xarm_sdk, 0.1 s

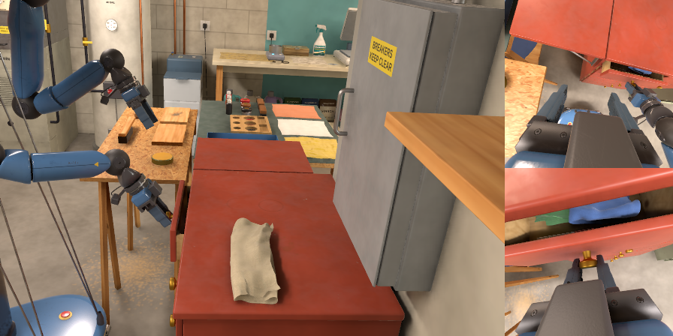R 499 -75 838, 61 1 -79, 0 -100 0, 30. L 420 180 1051, 53 -12 -84, 0 -99 14, 78. Base. Camera 642 -1262 1530, 8 91 -40, 100 -6 6
right.set_servo_cartesian([498.5, -75.4, 838.0, -179.7, -37.7, 0.1])
right.set_gripper_position(268)
left.set_servo_cartesian([420.0, 180.4, 1050.6, 170.4, -31.6, 4.8])
left.set_gripper_position(707)
base.move(0.0, 0.0, 0.0)

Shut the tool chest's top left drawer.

right.set_servo_cartesian([511.8, -75.2, 837.8, -179.6, -37.2, 0.0])
right.set_gripper_position(3)
left.set_servo_cartesian([420.5, 180.4, 1050.4, 170.4, -31.5, 4.8])
base.move(-0.1, 0.1, 0.0)
